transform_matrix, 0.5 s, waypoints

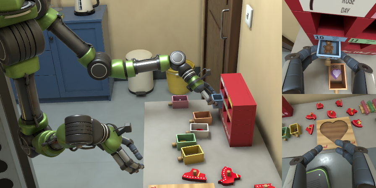R 385 -392 201, 63 -14 -76, -21 -98 0, 32, tips 0 -25 145, 12 24 146, -12 24 146. L 789 63 100, 68 -12 -72, -17 -98 -1, 50, tips 0 33 144, 12 -34 146, -12 -34 147. Base. Camera 309 -1229 920, 10 86 -50, 99 -15 -6
right matrix: 0.747 -0.210 0.631 0.385 -0.158 -0.978 -0.138 -0.392 0.646 0.003 -0.764 0.201; gripper: 0.032; thumb: 0.000 -0.025 0.145; index: 0.012 0.024 0.146; middle: -0.012 0.024 0.146
left matrix: 0.711 -0.174 0.682 0.789 -0.129 -0.985 -0.117 0.063 0.691 -0.005 -0.722 0.100; gripper: 0.050; thumb: 0.000 0.033 0.144; index: 0.012 -0.034 0.146; middle: -0.012 -0.034 0.147
base: 0.000 0.000 0.000

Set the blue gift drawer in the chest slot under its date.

right matrix: 0.750 -0.205 0.629 0.385 -0.152 -0.979 -0.139 -0.392 0.644 0.009 -0.765 0.201; gripper: 0.033; index: 0.012 0.023 0.147; middle: -0.012 0.024 0.147
left matrix: 0.713 -0.173 0.679 0.795 -0.124 -0.985 -0.121 0.062 0.690 0.002 -0.724 0.100; gripper: 0.035; thumb: 0.000 0.021 0.142; index: 0.012 -0.023 0.144; middle: -0.012 -0.023 0.145
